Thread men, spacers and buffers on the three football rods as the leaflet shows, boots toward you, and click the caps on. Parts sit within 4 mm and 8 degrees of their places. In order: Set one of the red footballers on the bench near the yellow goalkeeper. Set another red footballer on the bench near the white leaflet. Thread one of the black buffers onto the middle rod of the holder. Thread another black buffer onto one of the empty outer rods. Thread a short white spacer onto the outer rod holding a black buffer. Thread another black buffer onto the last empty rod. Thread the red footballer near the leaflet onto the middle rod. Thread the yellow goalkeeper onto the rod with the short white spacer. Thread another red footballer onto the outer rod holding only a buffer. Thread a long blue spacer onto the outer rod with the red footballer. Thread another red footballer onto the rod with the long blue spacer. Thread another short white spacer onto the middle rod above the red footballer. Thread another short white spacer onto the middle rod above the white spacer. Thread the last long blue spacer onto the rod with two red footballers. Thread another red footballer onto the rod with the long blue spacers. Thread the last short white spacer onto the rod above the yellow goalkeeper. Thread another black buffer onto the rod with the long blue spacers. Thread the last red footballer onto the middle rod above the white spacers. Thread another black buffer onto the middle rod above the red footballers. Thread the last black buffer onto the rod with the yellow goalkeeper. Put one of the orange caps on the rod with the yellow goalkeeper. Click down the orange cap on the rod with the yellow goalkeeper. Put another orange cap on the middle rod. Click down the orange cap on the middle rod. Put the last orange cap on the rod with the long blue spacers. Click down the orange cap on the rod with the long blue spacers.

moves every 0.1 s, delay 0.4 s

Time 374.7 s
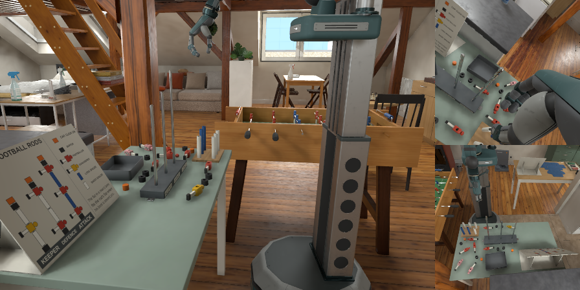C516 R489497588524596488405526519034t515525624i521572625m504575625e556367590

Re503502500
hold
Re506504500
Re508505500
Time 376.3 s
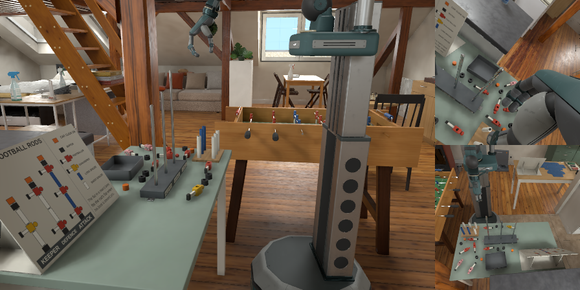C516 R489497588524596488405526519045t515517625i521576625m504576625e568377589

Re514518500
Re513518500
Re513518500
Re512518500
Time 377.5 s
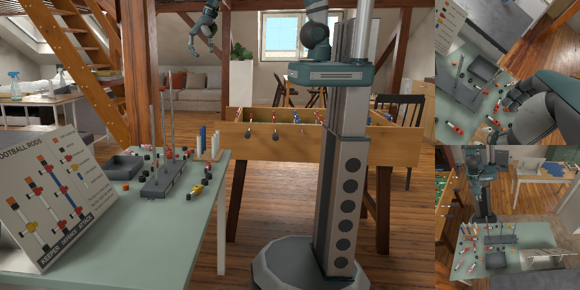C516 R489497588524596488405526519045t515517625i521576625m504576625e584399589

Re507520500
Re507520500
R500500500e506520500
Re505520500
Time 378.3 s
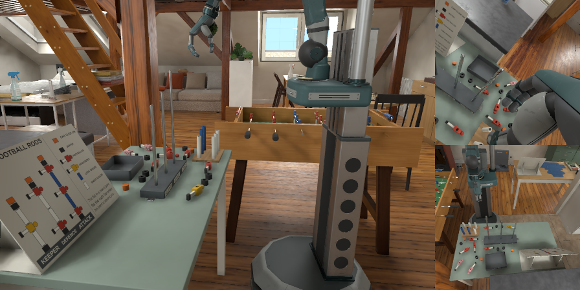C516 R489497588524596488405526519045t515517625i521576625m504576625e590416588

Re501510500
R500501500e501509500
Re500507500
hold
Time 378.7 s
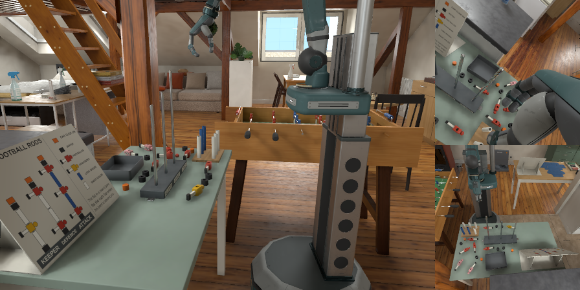C516 R489497588524596488405526519045t515517625i521576625m504576625e592423588

Re500504500
hold
hold
hold
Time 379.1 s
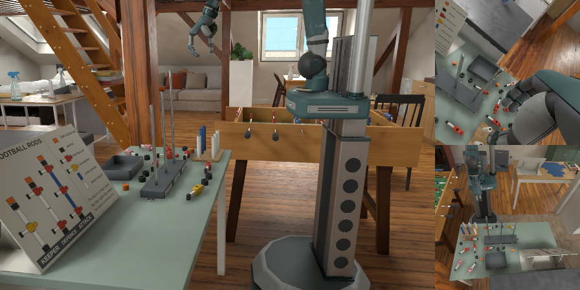C516 R489497588524596488405526519045t515517625i521576625m504576625e592425588

hold
R498512505
R494524509500501500500t500501499
R491537514501502499500t500509499i500496500m500498500
R488545518501502500500t500503500i500497500m500497500
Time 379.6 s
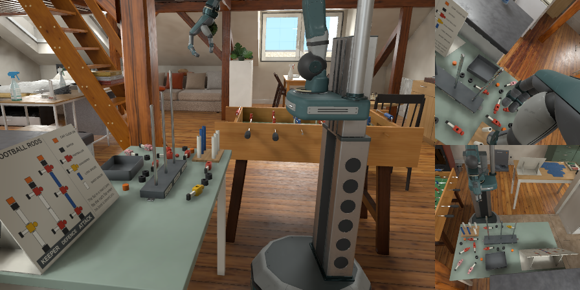C516 R489497588524596488405526519045t515517625i521576625m504576625e592426588

R488551521501502500500t500510499i500494500
R487552521501502500500t500498500i500500501
R487553522501502500500i500501500
R487553522501502500500i500502500
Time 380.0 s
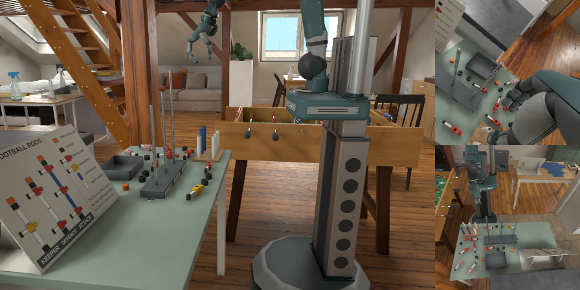C516 R487508593525596488406527521039t515521624i521574625m504576625e585427589

R487553522501502501500
R487553522501502501500
R487553522
R487552522501501500500
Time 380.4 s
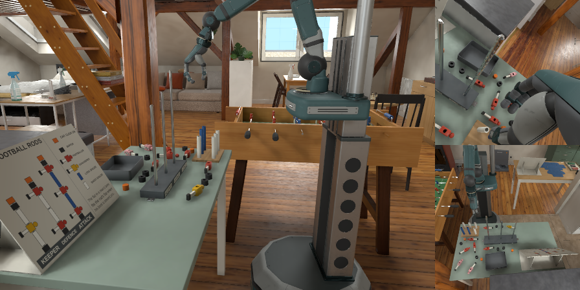C516 R481533602525596489407527524037t515521624i521573625m504574625e571431592

R487552522501501500500
R486553522501501501500
R486553522501501501500
R487552521501501500500
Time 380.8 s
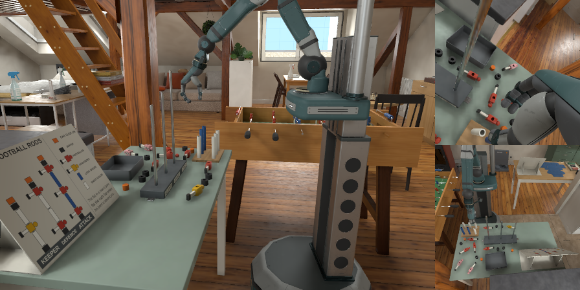C516 R476552610525596490407527527038t515520624i521573625m504573625e555439598

R489550521501501500500
R490546519
R492537515501500501500
R495526511501500501500
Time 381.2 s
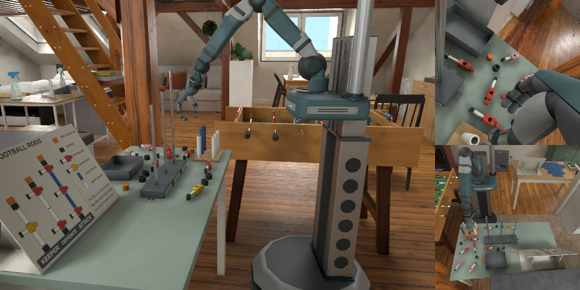C516 R470574619525596491408527528038t515520624i521573625m504573625e540452604

R498513506
hold
R500500501
hold
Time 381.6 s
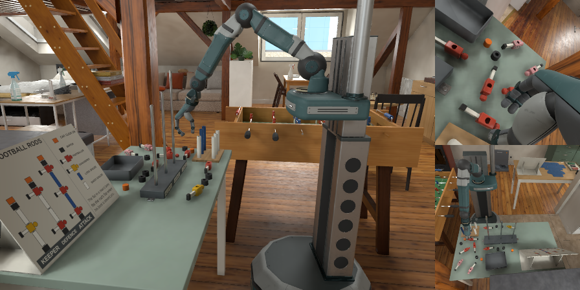C516 R467592626526596492408527529038t515520624i521573625m504573625e532464609

R500502500
R500509500
R500518500
R499527500
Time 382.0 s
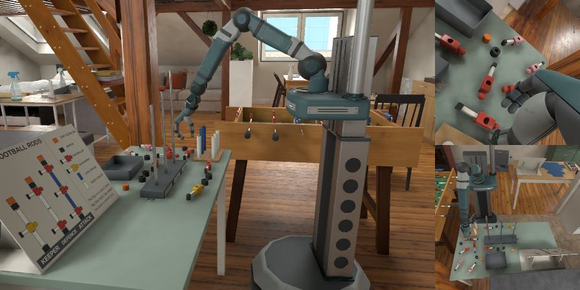C516 R466594627525596492408526530038t515520624i521573625m504573625e531465610

R499532500
R500533500500501501500
R501530500t500504500i500495500m500496500
R501523500
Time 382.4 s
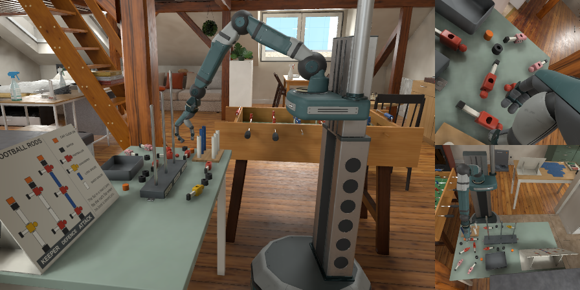C516 R466601627525596492408527530038t515520624i521573625m504573625e528470611

R500516500t500504500i500495500m500496500
R500508500t500504500i500495500m500496500
Ri500495500m500496500
Rt500503500i500495500m500496500
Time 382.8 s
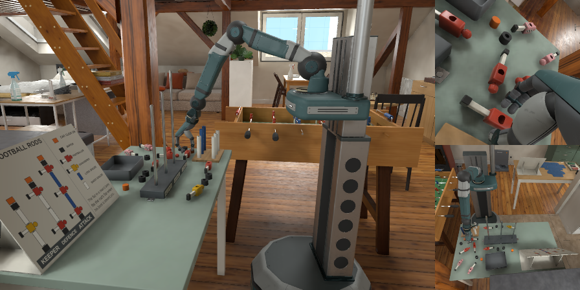C516 R466613627525597492408526530033t515522624i521570625m504571625e524479612

Rt500503500i500495500m500496500
Rt500503500i500495500m500496500
Rt500499500i500497500m500496500
Rt499500500i500499500m500501500
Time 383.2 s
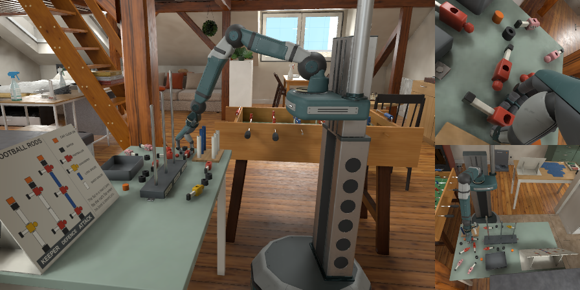C516 R466615627524597492408526530024t515526624i521564625m504566625e524481612

Rt500506499i500497499m500500499
Rt501512497i500494498m500499499
Rt502514497i500492497m500496499
hold
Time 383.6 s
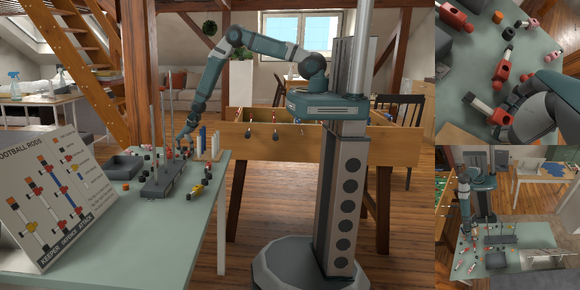C516 R466615627524597492408526530022t515525624i521562626m504563625e524481612

Rt501512497i499491497m500495499
R500499500
R499490500500499500500
R498479497
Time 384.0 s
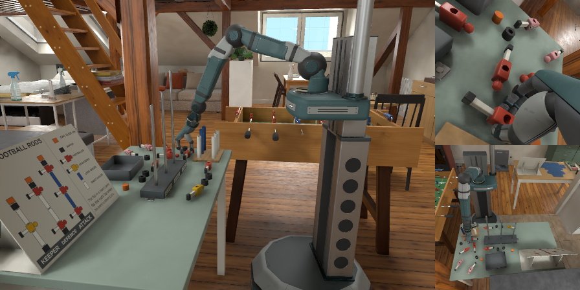C516 R466615627524597492408526530019t516529624i521561625m504564625e524481612

R494472489500497500500
R491471479500495500500
R494475468500494500500
R501481460500493499500
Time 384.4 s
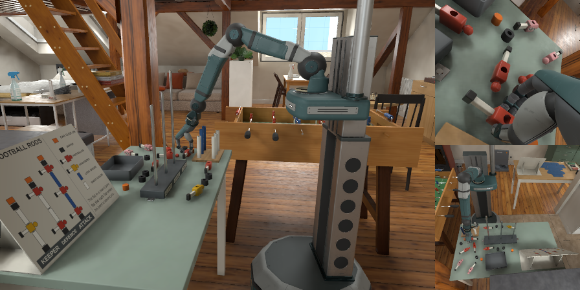C516 R466611627524597492408526530019t516529624i521561625m504563625e525478612

R512486455500491499500
R522490452500491500500
R528493451500491500500
R529495451500490500500
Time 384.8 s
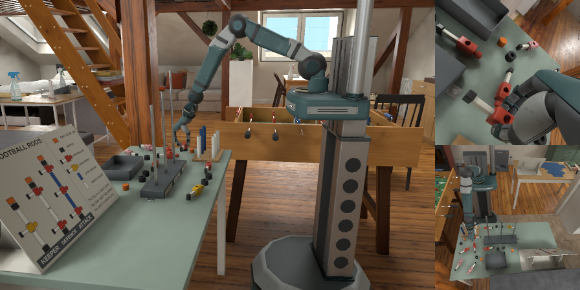C516 R464601615525597494406526522019t516529624i521561625m504563625e527469604

R526496450500489499500
R522497447500489499500
R516498444500488500500
R510499443500487500500
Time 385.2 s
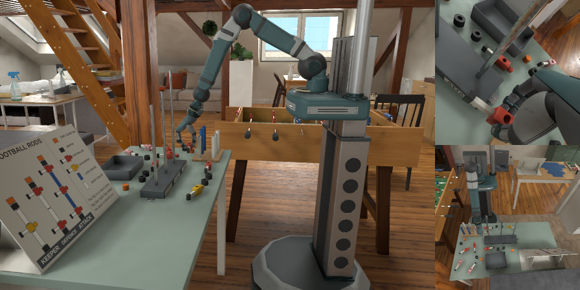C516 R474598595525597498404525508019t516529624i521561625m504563625e530462594

R503500442500487500500
R498500442500488499500
R495500441500488499500
R493499442500488500500
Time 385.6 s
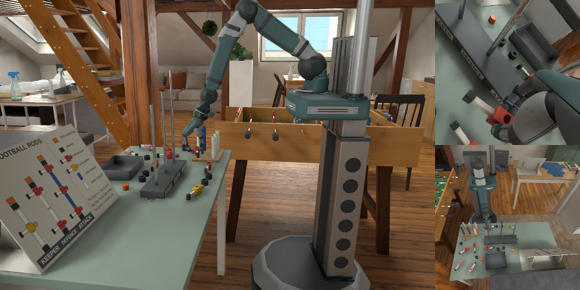C516 R480597573525597503404525491019t516529624i521561625m504563625e532459582

R492500442499489501500
R491501442499490500500
R490501443500490500500
R490501444500491500500
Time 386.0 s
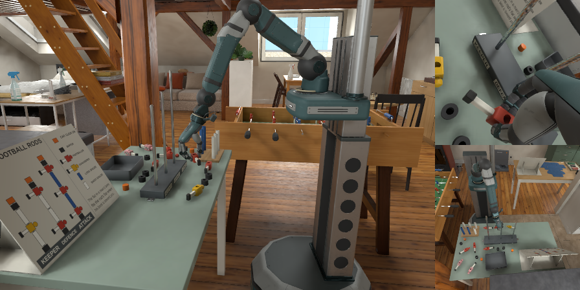C516 R478597550525596508407526474019t516529624i521561625m504563625e533462569

R490502444499491500500
R490503443499492501500
R490505444499492501500
R489506445500492500500
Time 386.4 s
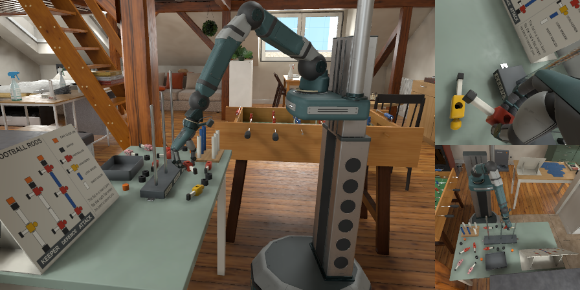C516 R473597527524596511412527460019t516529624i521561625m504563625e532468558

R489509446500493500500
R490512448499494501500
R492519457499495501500
R494524469
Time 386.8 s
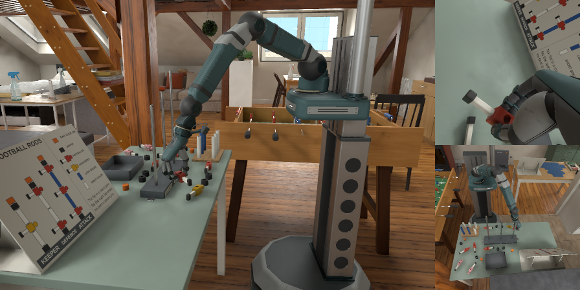C516 R468599504523596514418527450019t516529624i521561625m504563625e532479547

R496525483499498500500
R498523493
R500519499
R501515500
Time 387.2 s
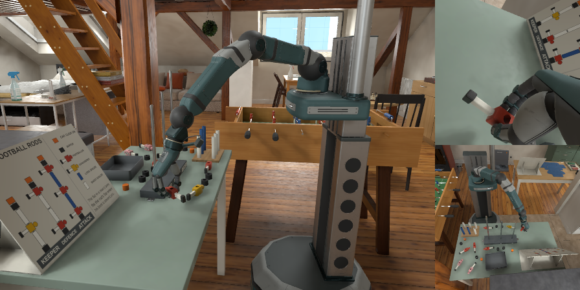C516 R464606486522596515421527444019t516529624i521561625m504563625e531496539

R500508500
R500503500t500508498i500493498
R500501501500500500500t500503499i500498499m500499499
Rt500499500i500501500m500501500
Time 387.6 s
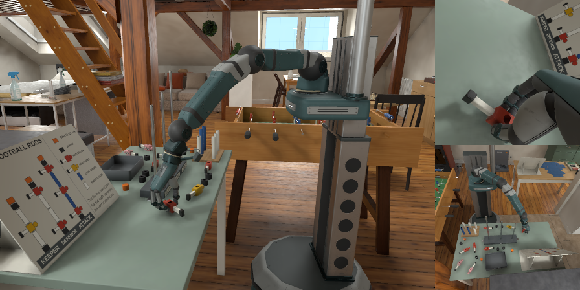C516 R464615485521596515422526443019t516529624i521561625m504563625e531504538

Rt500497500i500504500m500504500
R500500500t500496500i500506500m500506500
Rt500489500i500515500m500512500
Rt500492500i500512500
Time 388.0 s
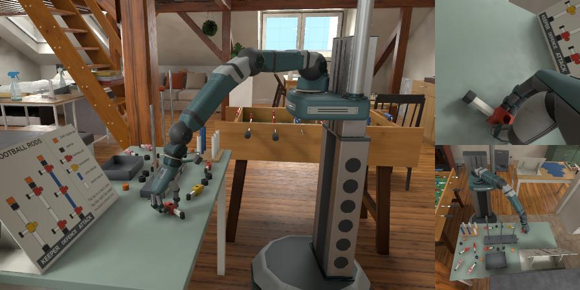C516 R463616485521597515422526443021t515527624i521562625m504564625e531505538

Rt500495500i500508500m500506500
hold
hold
hold
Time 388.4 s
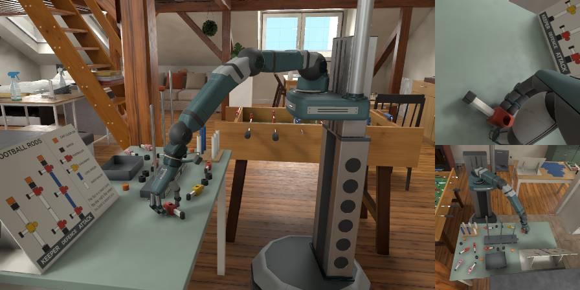C516 R463616485521597515422526443040t515519624i521574625m504574625e531505538

hold
R500488500
R500475501500499501500t500501500i500499500
R502461501500494504500t500505500i500497500m500499500
R505455503501488507500t500509499i500494499m500497499
R509452504502484509500t500502500i500499500m500499500
R512452507502483510500t500498500
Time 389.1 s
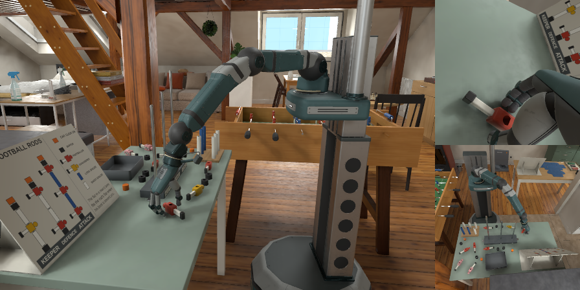C516 R463612484521597515422526443043t515518624i521576625m504576625e531500538

R513452508502484510500
R514453509503484510500
R514454509503484510500
R514454510504484511500
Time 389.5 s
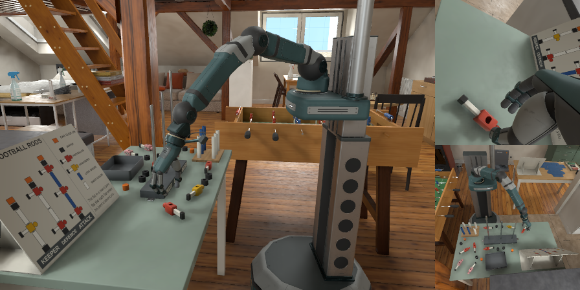C516 R465594486507598519431519430035t515523624i521572625m504574625e536479540

R515455510504484511500
R515456511504484511500
R515456511504485512500
R515455510504485512500
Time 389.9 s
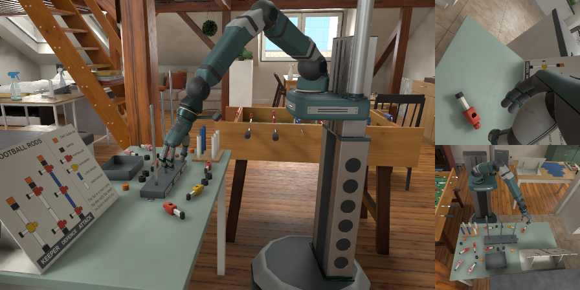C516 R471574490487597522446512416039t515520624i521574625m504574625e545460546

R515456510505485512500
R514456511505486512500
R514458511505487512500
R513460510504488512500
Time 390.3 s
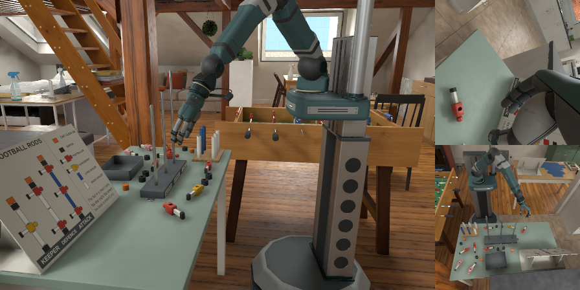C516 R476555494465591522465509407039t515520624i521574625m504574625e557446554

R510468508504490509500
R507477506503493507500
R503488504
R501496502501499501500
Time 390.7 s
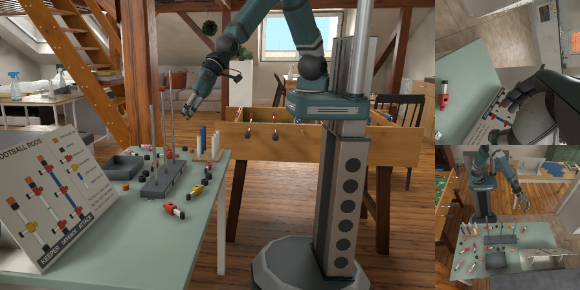C516 R482537498445581519483511402039t515520624i521574625m504574625e569436563

hold
hold
hold
B500500505
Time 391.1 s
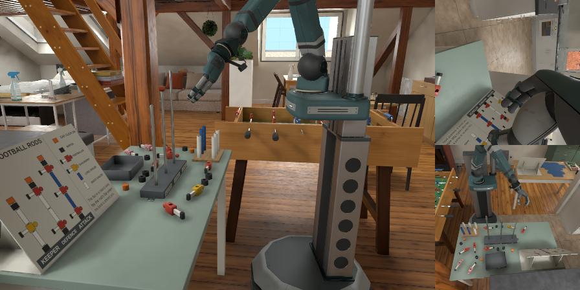C516 R484528500437576516491513401039t515520624i521574625m504574625e574433566

B500500514
B500500526
R501500499 B500500536
B500500545
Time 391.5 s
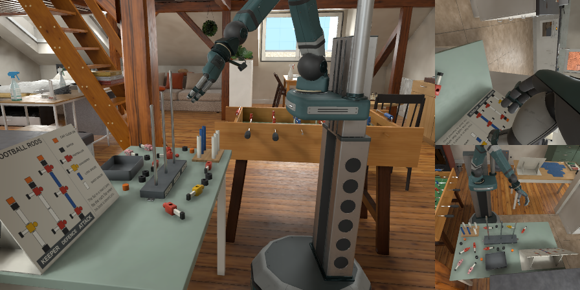C516 R484528499437576516491514401039t515520624i521574625m504574625e574433566

B500500554
B500500562
R501500499 B500500568
B500500574
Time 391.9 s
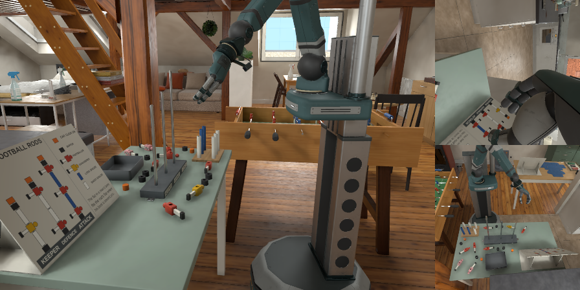C516 R492528489436576511499514401039t515520624i521574625m504574625e576433562

B500500578
R500499500500500500500 B500500581
B500500583
B500500583
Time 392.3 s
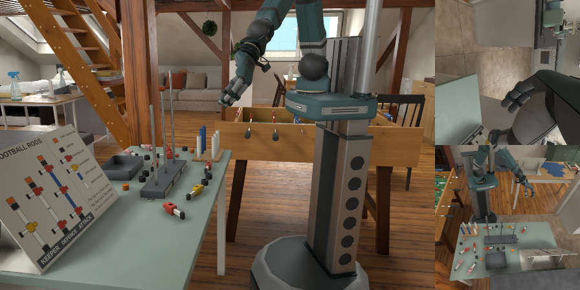C516 R515528465435576497520514403039t515520624i521574625m504574625e581433555

R501500500 B500500583
B500500580
B500500576
B500500571
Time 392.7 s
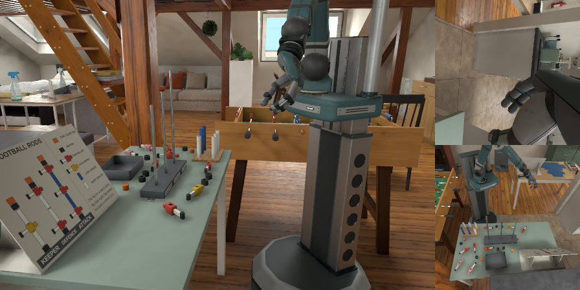C516 R543528447437576484540514409039t515520624i521574625m504574625e590433548

R499500500 B500500565
B500500558
B500500549
B500500540
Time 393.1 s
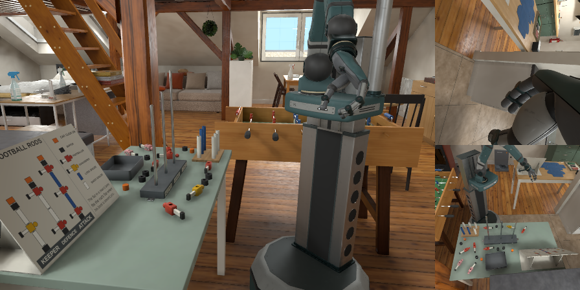C516 R577528435442576470559514421039t515520624i521574625m504574625e599433544

R499500501 B500500530
B500500519
B500500509
R499500500 B503500502
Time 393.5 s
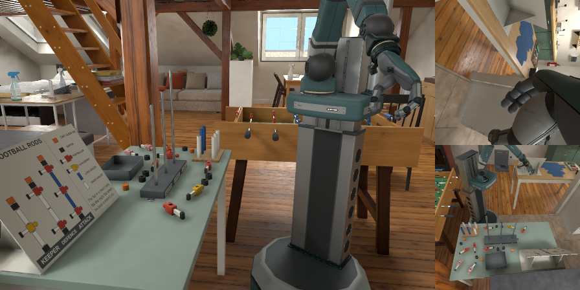C516 R602528430448576461571514431039t515520624i521574625m504574625e606433542

B511500500
B521500499
B530500499
B539500499
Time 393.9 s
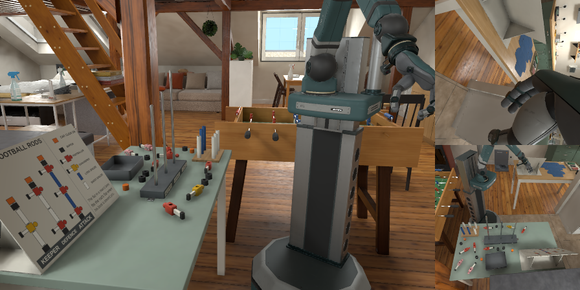C516 R609528430450576459575514435039t515520624i521574625m504574625e607433541

B546500500
B553500500
B559500499
B565500499
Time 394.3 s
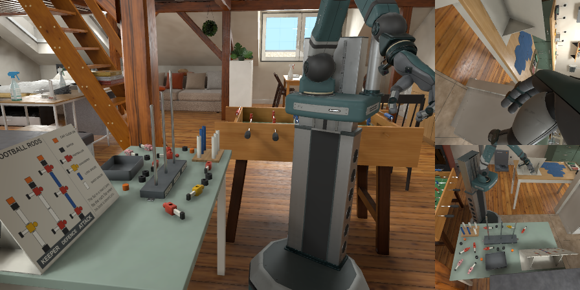C516 R603528423450576459574514435039t515520624i521574625m504574625e600433532

B569500499
B571500500
B572500500
B572500499
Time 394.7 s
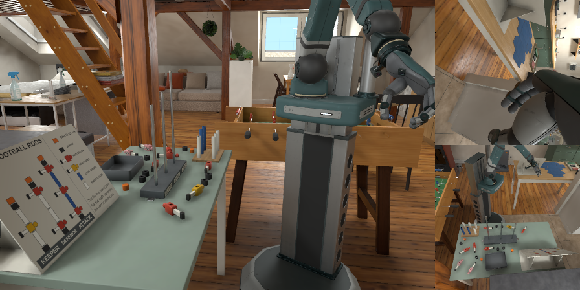C516 R588528405450576459574514435039t515520624i521574625m504574625e585433513

B571500499
B568500499
B564500500
B559500500
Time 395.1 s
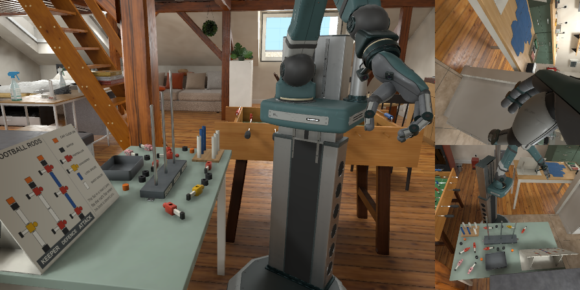C516 R569528382449576459574514435039t515520624i521574625m504574625e565433490

B553500500
B547500499
B539500499
B530500500
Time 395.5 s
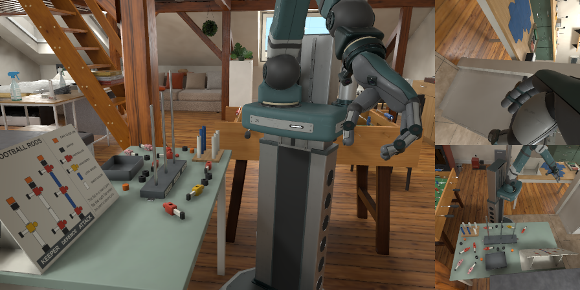C516 R551528360449576459574514434039t515520624i521574625m504574625e548433469

B520500500
B510500500
B503500499
B500500495
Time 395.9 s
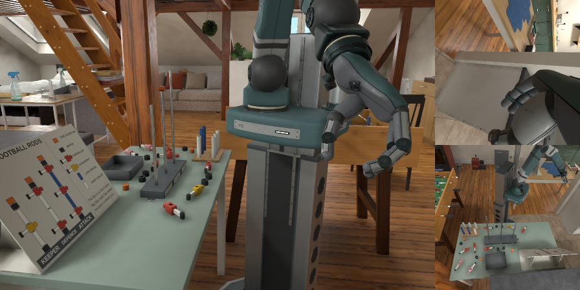C516 R539529345449576459574514434039t515520624i521574625m504574625e537433456

B500500490
B500500484
B500500478
R499500500 B500500473
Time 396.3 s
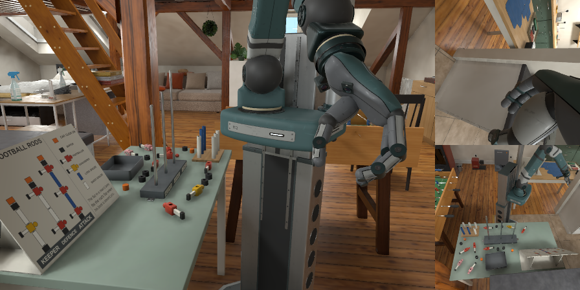C516 R537528342449576459574514434039t515520624i521574625m504574625e536433454

B500500468
R499500500 B500500463
B500500457
B500500452
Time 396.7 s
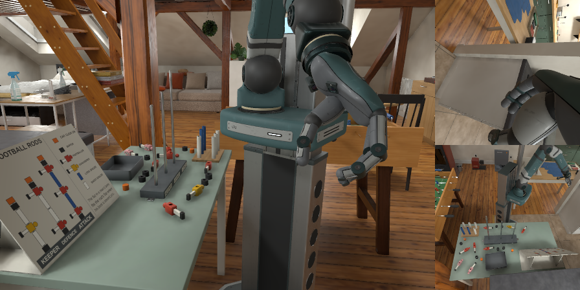C516 R528528343447576462571514431039t515520624i521574625m504574625e533433454

B500500448
R499500500 B500500444
B500500440
B500500435
